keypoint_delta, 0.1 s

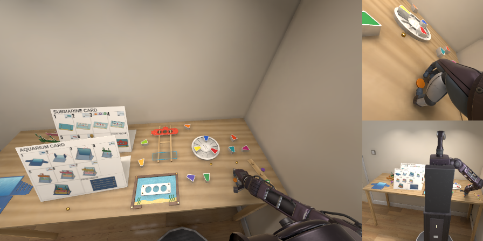R 304 766 282, 0 100 1, -1 -1 100, 18, tips 13 18 91, 14 60 91, 6 37 63, -8 34 56, -18 33 50. Base. Camera 764, 0 71 70, 100 0 0

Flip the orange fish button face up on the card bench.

R501502500500499505500499491t501505500i500495501m500500500r500500500l500500500 B500500500
